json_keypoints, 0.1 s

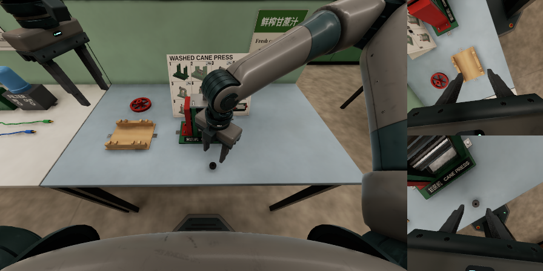R 378 -38 948, 0 -1 -100, -65 -76 0, 62. L 479 332 1130, 0 0 -100, -97 26 0, 69. Base. Head 0 52. Camera 129 2 1379, 61 0 -80, 0 -100 0
{"right": {"points": [377.7, -37.1, 1067.8, 404.3, -6.8, 947.6, 351.1, -68.6, 948.0]}, "left": {"points": [479.7, 332.1, 1249.6, 436.3, 343.5, 1129.7, 522.4, 320.5, 1129.5]}, "base": [0.0, 0.0, 0.000], "head": [-0.001, 0.916]}

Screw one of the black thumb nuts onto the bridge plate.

{"right": {"points": [372.3, -38.7, 1025.3, 395.0, -4.5, 905.4, 349.6, -72.3, 905.2]}, "left": {"points": [479.6, 331.9, 1249.7, 436.1, 343.4, 1129.9, 522.3, 320.3, 1129.6]}}
